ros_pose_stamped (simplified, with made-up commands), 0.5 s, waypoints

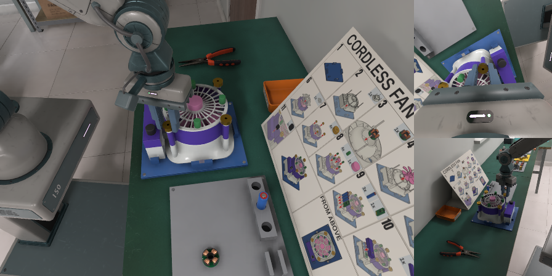R 465 24 123, 0 0 -100, -98 18 0, 24. Camera 605 -336 542, -10 61 -78, 99 10 -5
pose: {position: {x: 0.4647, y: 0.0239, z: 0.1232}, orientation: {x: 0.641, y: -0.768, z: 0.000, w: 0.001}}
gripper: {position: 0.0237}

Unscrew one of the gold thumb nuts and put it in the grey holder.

pose: {position: {x: 0.4653, y: 0.0230, z: 0.1232}, orientation: {x: 0.963, y: -0.270, z: 0.001, w: 0.000}}
gripper: {position: 0.0000}
